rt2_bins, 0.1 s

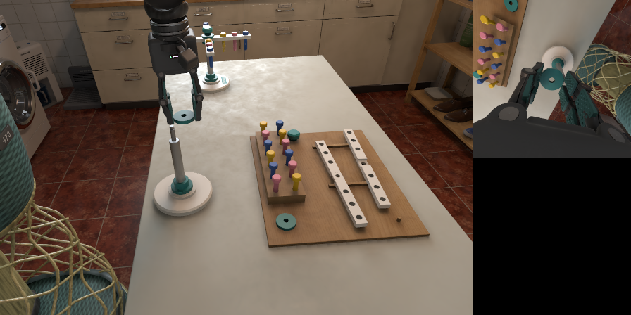R 567 -13 244, 1 -1 -100, -99 -10 -1, 41. Base. Camera 624 -602 573, 6 78 -62, 99 -10 -2

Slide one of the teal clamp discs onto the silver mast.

0 122 130 126 128 128 128 184 128 128 128
